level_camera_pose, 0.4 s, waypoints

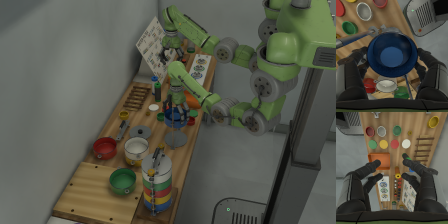R 11 913 1529, 0 100 0, -97 0 23, 48, tips 18 -32 146, 18 32 147, -18 32 146, -18 -31 146. L 32 1057 1274, 0 100 -1, 66 -1 -75, 105, tips 18 61 147, 18 -60 147, -18 -60 147, -18 61 147. Base. Camera 1224, 0 63 77, 100 1 0
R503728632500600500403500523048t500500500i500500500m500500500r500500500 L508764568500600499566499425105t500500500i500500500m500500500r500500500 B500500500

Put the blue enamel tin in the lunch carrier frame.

L508786569500600500566500425090t499492501i501515501m501513502r501484502
